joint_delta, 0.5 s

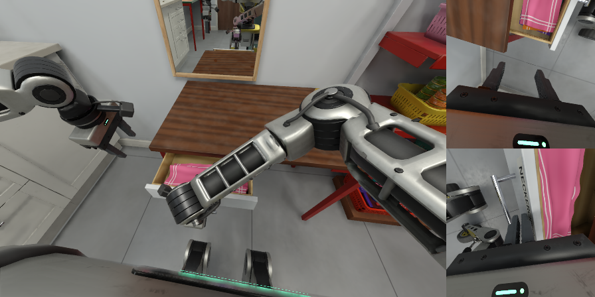R joints 84 -13 -119 105 -121 77 38, 278 93 687, 34 1 -94, 94 2 34, 6. L joints 86 86 -86 130 80 -80 -43, 361 329 842, 24 0 -97, -97 -2 -24, 60. Torso joints 293. Base. Head 8 50. Camera 116 11 1162, 64 9 -77, 14 -99 0

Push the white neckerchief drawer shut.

R479513503476458516474502 L498499498498497503500500 T502 E500500
